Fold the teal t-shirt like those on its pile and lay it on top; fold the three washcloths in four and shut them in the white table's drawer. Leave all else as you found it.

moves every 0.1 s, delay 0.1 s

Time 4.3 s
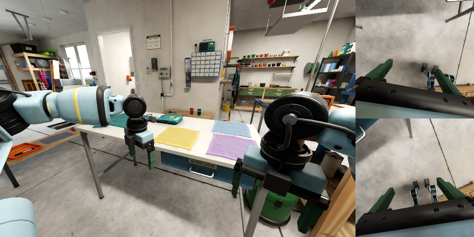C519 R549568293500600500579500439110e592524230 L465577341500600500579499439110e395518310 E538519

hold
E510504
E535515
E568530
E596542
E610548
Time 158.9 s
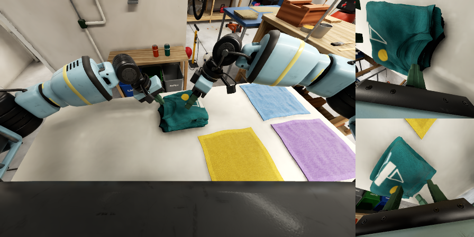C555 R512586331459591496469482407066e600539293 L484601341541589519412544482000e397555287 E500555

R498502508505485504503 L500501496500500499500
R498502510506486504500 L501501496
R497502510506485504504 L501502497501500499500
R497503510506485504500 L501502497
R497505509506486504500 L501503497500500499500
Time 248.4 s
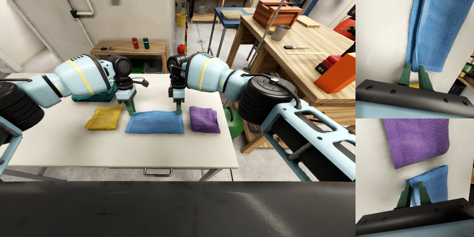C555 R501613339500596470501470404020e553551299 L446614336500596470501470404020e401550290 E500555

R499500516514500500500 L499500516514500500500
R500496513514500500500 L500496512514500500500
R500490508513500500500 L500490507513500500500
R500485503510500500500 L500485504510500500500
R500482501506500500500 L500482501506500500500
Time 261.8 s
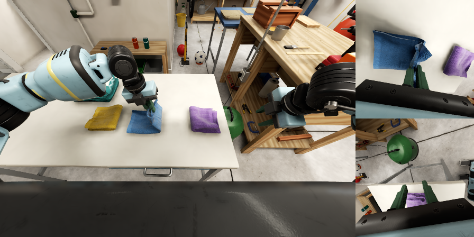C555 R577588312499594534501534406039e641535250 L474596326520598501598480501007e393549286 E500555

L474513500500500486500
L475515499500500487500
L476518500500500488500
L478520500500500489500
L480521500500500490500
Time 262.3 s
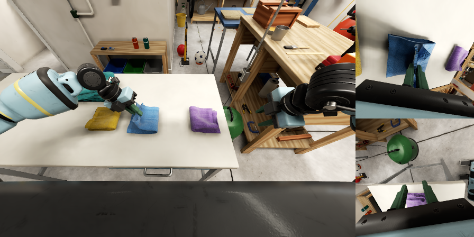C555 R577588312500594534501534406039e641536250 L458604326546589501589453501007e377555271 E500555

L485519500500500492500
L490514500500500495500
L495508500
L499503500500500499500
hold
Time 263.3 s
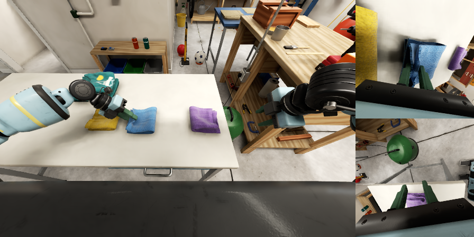C555 R577588312500594534501534406039e641536250 L451612326557582501582443501022e373560263 E500555

L493500500500500504500
L488501500500500506500
L481501500500500509500
L476501500500500513500
L478499500500500515500e499488503
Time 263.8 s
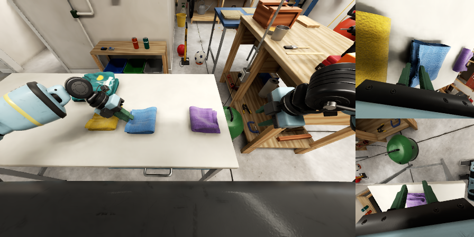C555 R577588312500594534501534406039e641536250 L445612326549587501587451501022e372558263 E500555

L483496499500500515500e501488506
L491491497499500515500e503489508
L498487494499500514504
L501482492500500512500
L501480489500500510500
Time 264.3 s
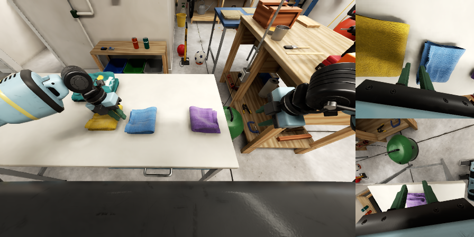C555 R577588312500594534501534406039e641536250 L437608324524597500597476501026e373551266 E500555

L502478489500500508500
L502479489500500506504
L502483491500500504500
L502488494499500503500
L501494497
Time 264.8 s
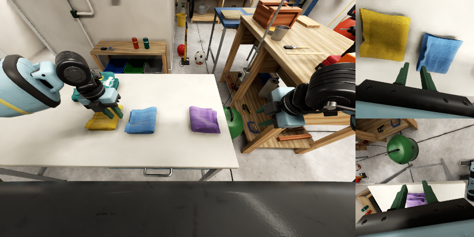C555 R577588312500594534501534406039e641536250 L438597319510600501600490501030e373547268 E500555

hold
hold
hold
B497502500
B488507500
B475514501
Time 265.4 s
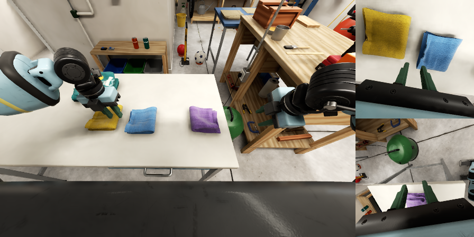C555 R577588312499594534501534406039e641535250 L438596318508600500600492501030e374546269 E500555

B463520501
B455525501
B450528501
B449528502
B452526502
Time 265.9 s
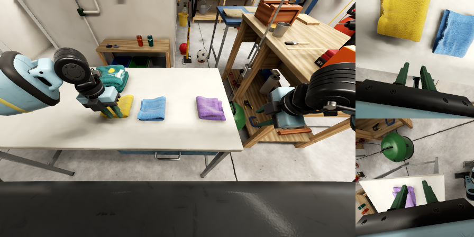C555 R577588312500594534501534406039e641536250 L438596318508600500600492501030e374546269 E500555

B459523501
B467518500
B479511500
B492504500
hold
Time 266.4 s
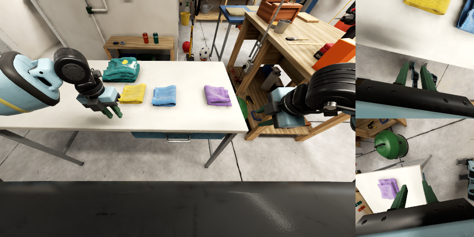C554 R577588313500594534501534406039e642536251 L439596318509600500600491501030e374546270 E500555

hold
hold
hold
hold
hold
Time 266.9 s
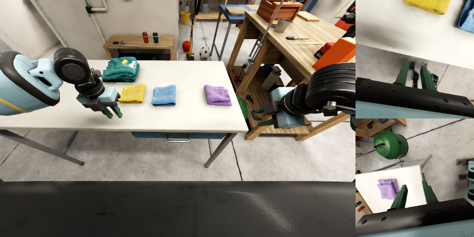C555 R577588312500594534501534406039e641536250 L439596318508600500600492501030e374546269 E500555

hold
R492503496
R482506491501500500500
R472510487502500500500
R465514485503500500497
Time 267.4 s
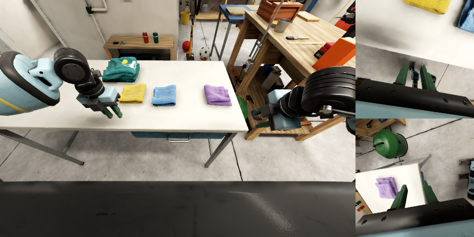C555 R573589311500594534501534406039e640536252 L438596318508600500600492501030e374546269 E500555

R462516484503500500497
R462517485503501500500e479506535
R461518488504501500500
R461518491504500500500
R461519494505500500500
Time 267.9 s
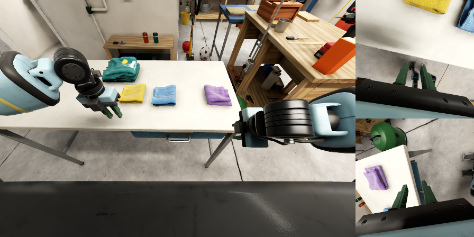C555 R553598303500592540500540408036e629540270 L438596318508600500600492501030e374546269 E500555

R461520497505500500497
R461521499506500500500e457520532
R461521499506499500500e455519528
R461521499507499500500
R462522499507500501500
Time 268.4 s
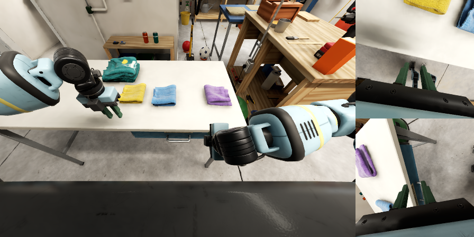C555 R531609301500587549501549413033e606551288 L438596318508600500600492501030e374546269 E500555

R463524499508500501500
R464525499509500500497e452517512
R466527499509500500500e446503513
R468529502509500500500e446497511
R474531509510500500500e456506504
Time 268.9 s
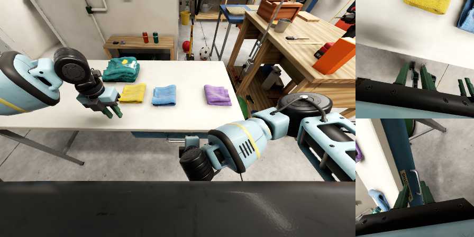C555 R511623300500578562500562422030e579561296 L438596318508600500600492501030e374546269 E500555

R481531516510499500500e471515498
R488525517507499500500
R493517515505500500500
R497508509
R499503503
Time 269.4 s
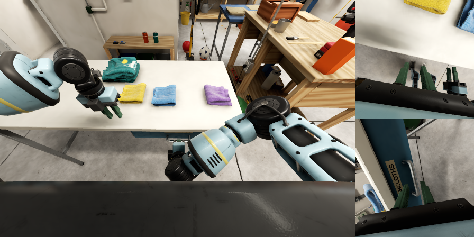C555 R501637307500567574500574433030e564566296 L438596318508600500600492501030e374546269 E500555

hold
hold
R500502502
R500504505
R500507508
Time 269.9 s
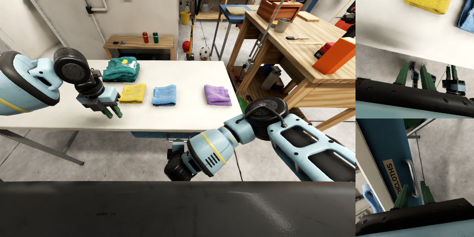C555 R501638309500567574500574433030e564566296 L438596318508600500600492501030e374546269 E500555

R500509510500500500497
R500510511
R500510511
R499508509
R499505506
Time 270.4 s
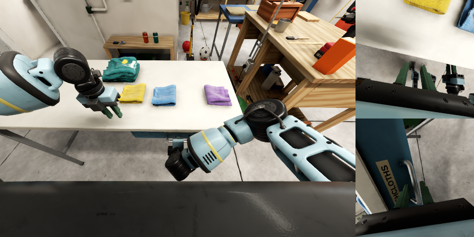C555 R501643314500567574500574433027e564568295 L438596318508600500600492501030e374546269 E500555

R500502504
R500501501
hold
hold
hold
R500500500500500500473
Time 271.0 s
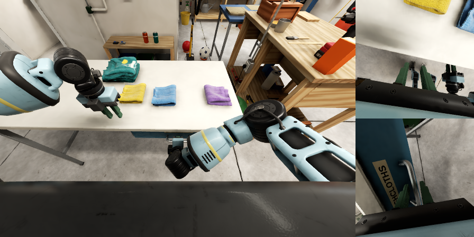C555 R501644316500567574500574433027e564568295 L438596318508600500600492501030e374546269 E500555

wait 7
R500499501
hold
hold
R500499499
R500499497
R500499494
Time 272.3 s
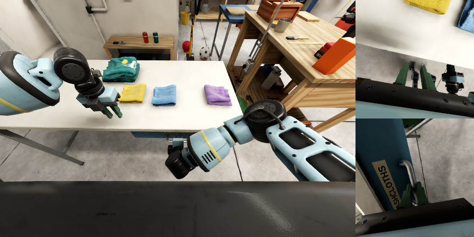C555 R501645315500567574500574433012e564568295 L438596318508600500600492501030e374546269 E500555

R500499491
R500499488
R500499484499499500500
hold
R500499488
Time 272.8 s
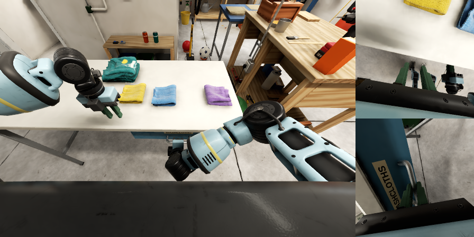C555 R501644313500567574500574433012e564569294 L439596318509600500600491501030e374546268 E500555

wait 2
R500499488
R500499486
R500499485498499500500
R500499485
hold
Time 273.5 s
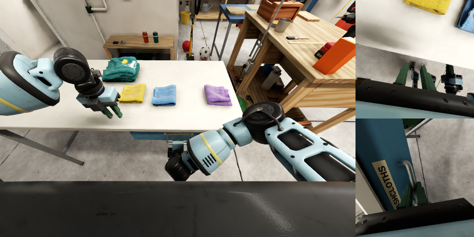C555 R501644312500567574500574433012e564570294 L439596318509600500600492501030e374546268 E500555

hold
hold
R500499486497499500500
R500499481496499500500
R500499475494499500500
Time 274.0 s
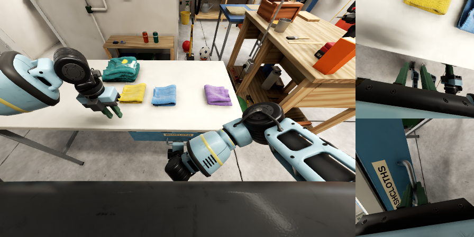C555 R501644310500568574500574432012e564570294 L439596318508600500600492501030e374546268 E500555

R500500472493499500500
R500500469492499500500e498501499
R500500467491499499500
R500500464490499499500
R500500463489499499500
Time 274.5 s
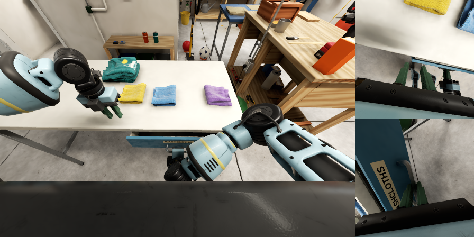C555 R501645301500574567499567426012e563571294 L438596318508600500600492501030e374546269 E500555

R500500462489499499500
R500501462489499499500
R500501463489499499500
R500501463490499499500
R500501465490499499500
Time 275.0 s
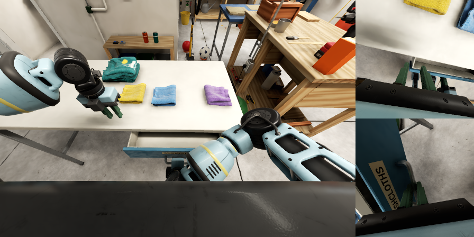C555 R501645285500584555499555416012e563574292 L438596318508600500600492501030e374546269 E500555

R500501467491499499500
R500501470492499499500
R500501472492499499500
R500501476492499499500
R500501479
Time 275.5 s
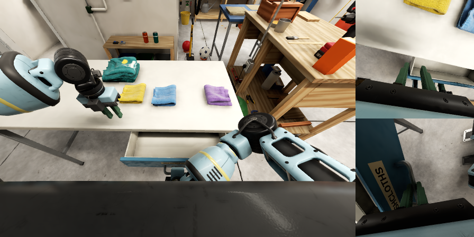C555 R500645274500589546499546411012e562578291 L438596318508600500600492501030e374546269 E500555

R500501484
R500501488496499499500
hold
hold
R500501485495499499500
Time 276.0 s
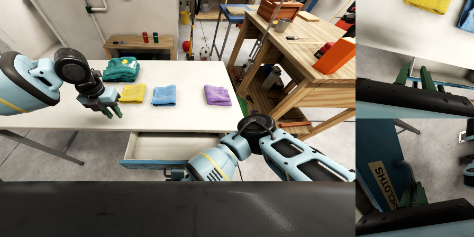C555 R500645272500590545499545410012e562578290 L438596318508600500600492501030e374546269 E500555

R500502480494499499500
R500502475493499499500e496505498
R500502472492499500500e495505497
R500502471491499500500
R500502472491499499500
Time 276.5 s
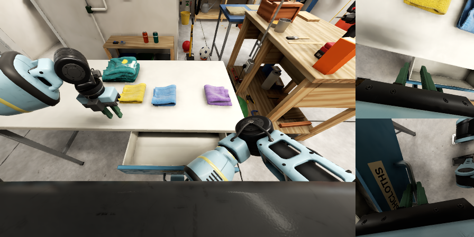C555 R500645265500592539499539408012e561580289 L439596318508600500600492501030e374546269 E500555

R500502474492499499500
R500502476493499500500
R500502481
hold
hold
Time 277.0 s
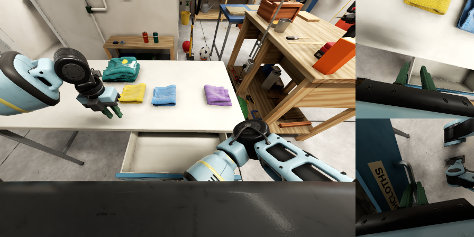C555 R500645258500594534499534406012e559582288 L438596318508600500600492501030e374546269 E500555

hold
R500502485495499500500
R500502479
R500502476495499500500
R500502478495499500500
R500502483
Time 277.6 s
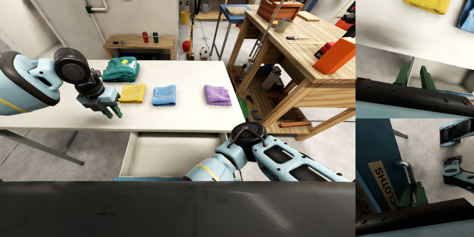C555 R500645254500595532499532405012e558584287 L438596318508600500600492501030e374546269 E500555

hold
hold
hold
R501502494496499500510
R500502497496499500513
R500501501
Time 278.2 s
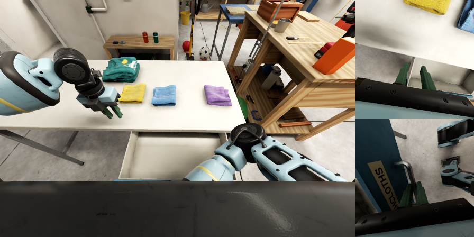C555 R500645252500595531500531405018e558585286 L438596318508600500600492501030e374546269 E500555

R500499502
R500492499497500500500
R500485495496500500500e497488507
R501481495494499500500e495480511
R500481496493500500500e500483510
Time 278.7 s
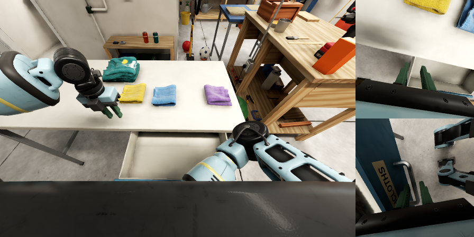C555 R500642252500597526500526403025e558582288 L438596318508600500600492501030e374546269 E500555

R500489498495500499500
hold
R500500500499500500500
hold
hold
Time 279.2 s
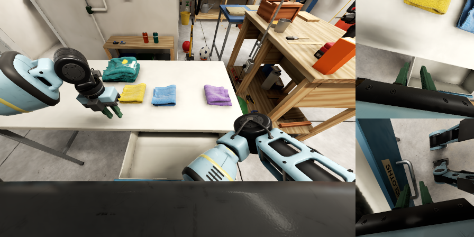C555 R500637251500598519501519402025e558578291 L438596318508600500600492501030e374546269 E500555

hold
hold
hold
R500501499
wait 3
R502496500497500500500
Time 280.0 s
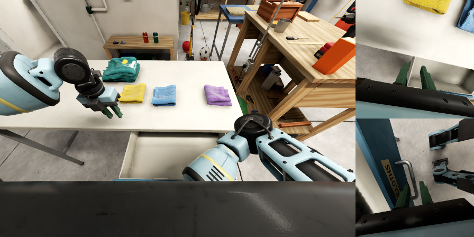C555 R500637251500598519500519402025e558578291 L438596318508600500600492501030e374546269 E500555

R504491500493500500500
R506485500488500500500
R508480500485500500503
R509474501484500500500
R510471504484500500500
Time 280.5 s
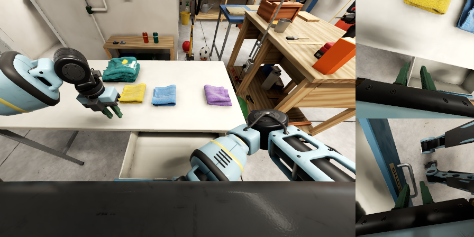C555 R503629250500600500500500400028e566574292 L438596318508600500600492501030e374546269 E500555

R510469511484500500500
R511469517486500500504
R514472524491499500500 L500500502
R517477530497496500500 L501500504500500501500
R518481534501492501500 L502500508
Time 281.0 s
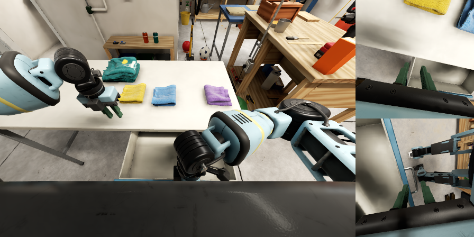C555 R510613260500597477502477403032e582565294 L438596319508600500600492501030e374546269 E500555

R517484536503489501504 L503501512501500502503
R516487537503487502500 L503501515501500503500
R515489537504485502500 L503501516501500503500
R514491537504484501500 L504501516501500502500
R513492536504484501500 L503501517501500503500
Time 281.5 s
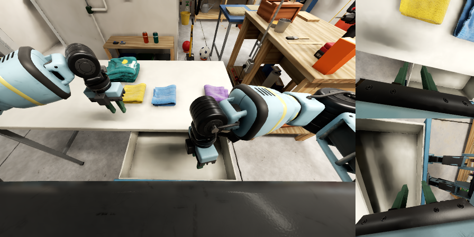C555 R519605280502598482526483405036e594555293 L440596326504600501600496501033e378546274 E500555

R513493535504485501500 L503501517501500503500
R513495535504485501503 L504501517501500503500
R512496535504484500500e506489499 L504500518501500503503
R512497535503484500500e504489500 L503500518501500503500
R512498536503484500500 L503500518501500503500
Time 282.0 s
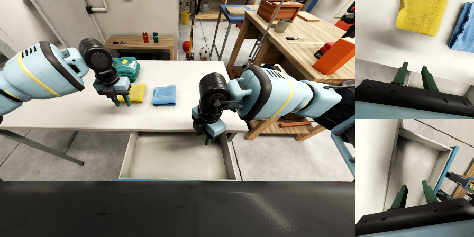C555 R526602299504599490553489416039e599550292 L442597335499600502600501501036e385546281 E500555

R512499537503484500503 L504501518501500503500
R511499539503483499500 L504500519501500503500
R511500540502483498500 L504500519501500503503e515495510
R510500539502484498500 L504500520502500503500e516494510
R510500539502484498500 L504500520502500503500
